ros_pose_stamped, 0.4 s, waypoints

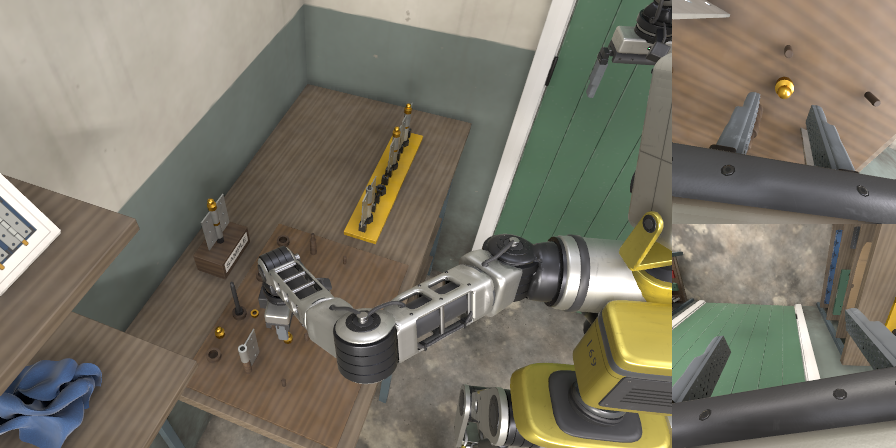R 403 -4 477, 0 0 -100, 0 100 0, 110. L 62 619 79, 0 0 -100, -100 2 0, 46. Base. Camera -503 453 1082, 65 7 -76, 11 -99 0
right_pose: {position: {x: 0.4035, y: -0.0040, z: 0.4775}, orientation: {x: 0.000, y: -1.000, z: 0.000, w: 0.000}}
right_gripper: {position: 0.1100}
left_pose: {position: {x: 0.0615, y: 0.6188, z: 0.0789}, orientation: {x: 0.701, y: -0.713, z: 0.000, w: 0.000}}
left_gripper: {position: 0.0455}
base: {forward: 0.0000, left: 0.0000, turn_left: 0.000}

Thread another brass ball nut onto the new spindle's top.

right_pose: {position: {x: 0.4034, y: -0.0043, z: 0.4775}, orientation: {x: 0.000, y: -1.000, z: 0.000, w: 0.000}}
left_pose: {position: {x: 0.0618, y: 0.6186, z: 0.0245}, orientation: {x: 0.700, y: -0.714, z: -0.001, w: 0.000}}
